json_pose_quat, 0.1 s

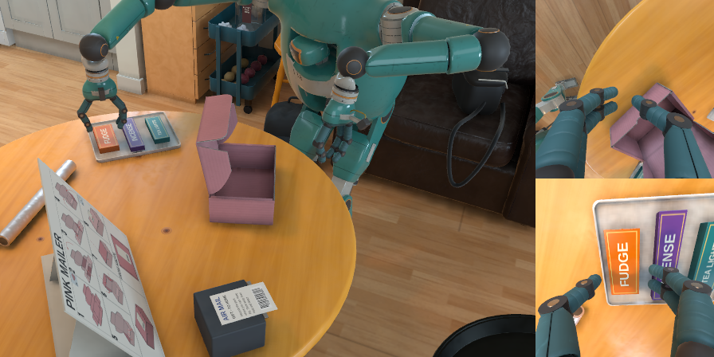R 650 -345 65, 0 -1 -100, -88 48 0, 65, tips 0 -42 146, 12 41 147, -12 41 147. L 472 284 161, 20 -3 -98, 96 -18 21, 19, tips 0 18 145, 12 -17 147, -12 -17 147. Base. Camera 1496 880 970, -64 -48 -60, -63 78 4
{"right": {"position": [0.650, -0.345, 0.065], "rotation": [0.003, 0.510, -0.860, 0.004], "gripper": 0.065, "thumb": [0.000, -0.042, 0.146], "index": [0.012, 0.041, 0.147], "middle": [-0.012, 0.041, 0.147]}, "left": {"position": [0.472, 0.284, 0.161], "rotation": [0.077, 0.765, 0.636, 0.069], "gripper": 0.019, "thumb": [0.000, 0.018, 0.145], "index": [0.012, -0.017, 0.147], "middle": [-0.012, -0.017, 0.147]}, "base": [0.000, 0.000, 0.000]}

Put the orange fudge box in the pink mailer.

{"right": {"position": [0.649, -0.346, 0.060], "rotation": [0.003, 0.508, -0.861, 0.005], "gripper": 0.064}, "left": {"position": [0.472, 0.284, 0.160], "gripper": 0.018, "index": [0.012, -0.018, 0.147], "middle": [-0.012, -0.018, 0.146]}}
